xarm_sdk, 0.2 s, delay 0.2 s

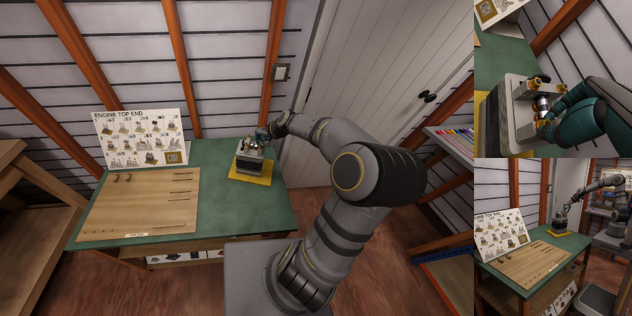R 524 22 228, 1 1 -100, 88 47 1, 2, tips 12 29 105, 13 50 105, 6 38 58. Base. Camera 17 154 746, 65 -4 -76, -6 -100 0
arm.set_servo_cartesian([523.7, 21.6, 227.7, 179.5, -0.1, 118.0])
arm.set_gripper_position(22)
arm.move_thumb(12.2, 29.2, 104.6)
arm.move_index(13.1, 49.9, 105.4)
arm.move_middle(5.6, 37.9, 58.3)
base.move(0.0, 0.0, 0.0)

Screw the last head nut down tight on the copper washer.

arm.set_servo_cartesian([523.4, 21.7, 227.9, 179.5, -0.1, 117.9])
arm.set_gripper_position(96)
arm.move_thumb(7.6, 25.4, 104.7)
arm.move_index(17.3, 53.9, 105.4)
arm.move_middle(5.6, 37.9, 57.5)
base.move(0.0, 0.1, 0.0)
